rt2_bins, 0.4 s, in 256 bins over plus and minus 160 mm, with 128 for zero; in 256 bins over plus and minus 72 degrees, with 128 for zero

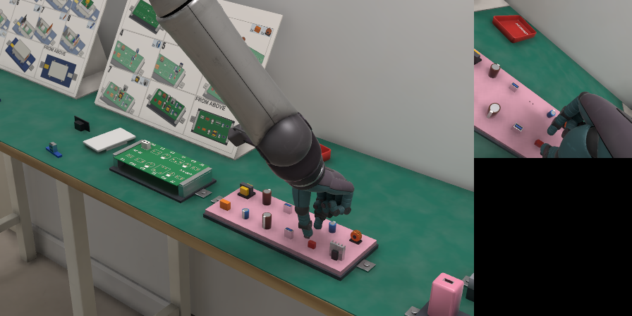R 650 67 58, 0 0 -100, 63 77 0, 5, tips 15 33 125, 16 61 125, 6 43 75, -10 41 66, -22 39 59. Camera 523 -934 726, 0 88 -48, 100 0 0

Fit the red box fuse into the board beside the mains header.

0 128 129 113 128 128 128 243 128 128 128 128 128 128 128 128 128 128 128 128 128 128 128
